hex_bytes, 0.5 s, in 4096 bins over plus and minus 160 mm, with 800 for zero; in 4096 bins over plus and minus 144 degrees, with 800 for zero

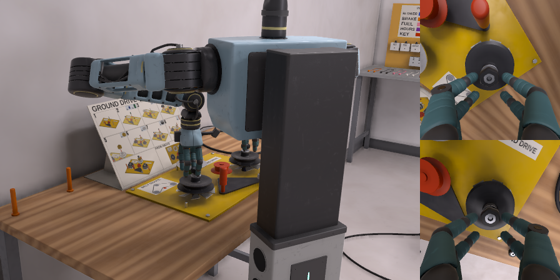R 157 498 1527, 0 100 0, 21 0 98, 38, tips 19 -28 131, 19 27 131, -19 27 131, -19 -27 131. L -51 499 1280, 0 100 0, 25 0 -97, 38, tips 19 27 131, 19 -28 131, -19 -27 131, -19 27 131. Base. Camera 608, 1 30 95, 100 -2 0

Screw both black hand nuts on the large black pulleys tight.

87E8D47FF7FF801486A838008008008008008008008008008008008008878D27FF7FE805491A87800800800800800800800800800800800800800800800
